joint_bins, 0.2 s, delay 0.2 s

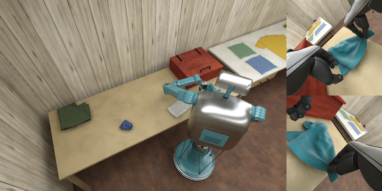R joints 28 2 -55 112 -18 -112 67, 409 -30 867, -1 0 -100, 93 -37 0, 1, tips 13 36 126, 17 51 126, 5 51 126. L joints 50 45 -56 118 49 -66 19, 456 130 908, 0 0 -100, -74 68 0, 31, tips 15 -24 125, 21 -70 125, 4 -70 125. Torso joints 319. Base. Camera -821 256 2299, 57 24 -78, 34 -94 -4

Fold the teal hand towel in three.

121 125 132 140 120 125 113 0 128 128 128 128 128 128 128 128 128 128 127 127 123 130 131 123 83 128 128 128 128 128 128 128 128 128 127 128 128 128
